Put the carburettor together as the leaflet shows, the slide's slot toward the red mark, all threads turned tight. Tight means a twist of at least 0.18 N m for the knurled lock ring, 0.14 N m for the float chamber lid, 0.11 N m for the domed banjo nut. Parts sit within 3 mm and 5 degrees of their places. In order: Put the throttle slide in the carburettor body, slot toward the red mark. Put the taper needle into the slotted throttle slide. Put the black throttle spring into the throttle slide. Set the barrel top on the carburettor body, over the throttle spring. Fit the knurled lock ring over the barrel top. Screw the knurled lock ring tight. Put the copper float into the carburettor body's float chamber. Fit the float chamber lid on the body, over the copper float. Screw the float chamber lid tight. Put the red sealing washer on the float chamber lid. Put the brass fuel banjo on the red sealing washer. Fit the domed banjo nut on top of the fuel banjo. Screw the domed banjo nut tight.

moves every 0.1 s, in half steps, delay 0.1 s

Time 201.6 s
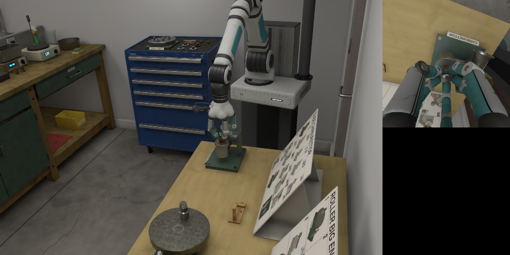C527 R519671558500600500589500545020t500481646i517494646m511514646r490515646l483495646e558550633

R498496504500606500500t500507496i490504494m493492494r506491494l511503494
R499496502500606500500
R501496503500606500500i490503495m494492495
R501496503499606502500
R501496503499606502500l511504494
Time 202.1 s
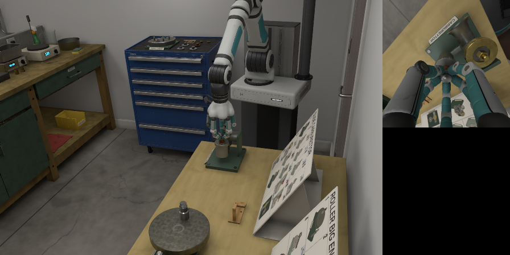C527 R519671558500600500587500451020t500482645i517495646m511514646r490515646l483494646e558551633

R498496504500606500500
R498496504498606499500
R500496504500606500500
R501496503500606500500
R501498503500606500500
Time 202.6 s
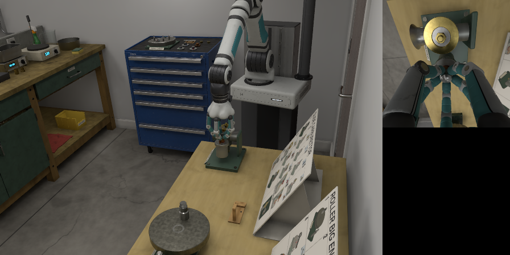C527 R519671558499600500518500402020t500482645i517495646m511514646r490515646l483495646e558550633

R501496503500606500500
R499496502500606500500
R499498502498604499500
R500496504498604499500m493493495r505490494l511503494
R501496503500606500500
